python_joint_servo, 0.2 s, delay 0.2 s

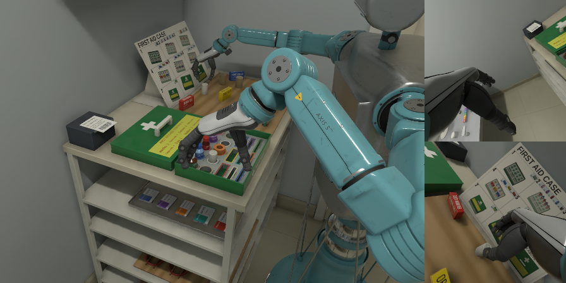R joints 64 65 -50 62 80 -54 -8, 577 -557 97, 0 1 -100, 100 -2 0, 40, tips 15 19 124, 21 74 125, 4 74 125. L joints 88 75 -51 127 77 -91 48, 441 321 293, 0 0 -100, -100 0 0, 96, tips 15 12 123, 21 -106 124, 4 -106 125. Torso joints 294. Base. Camera 408 834 680, 7 -83 -55, -99 -11 4
right.servo_j([1.113, 1.140, -0.880, 1.087, 1.390, -0.942, -0.141])
right.gripper.move(0.040)
right.move_thumb(0.015, 0.019, 0.124)
right.move_index(0.021, 0.074, 0.125)
right.move_middle(0.004, 0.074, 0.125)
left.servo_j([1.539, 1.302, -0.892, 2.219, 1.345, -1.596, 0.844])
left.gripper.move(0.096)
left.move_thumb(0.015, 0.012, 0.123)
left.move_index(0.021, -0.106, 0.124)
left.move_middle(0.004, -0.106, 0.125)
torso.move(0.294)
base.move(0.000, 0.000, 0.000)

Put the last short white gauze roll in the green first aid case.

right.servo_j([1.117, 1.119, -0.875, 1.020, 1.397, -0.937, -0.192])
right.gripper.move(0.039)
right.move_thumb(0.015, 0.020, 0.124)
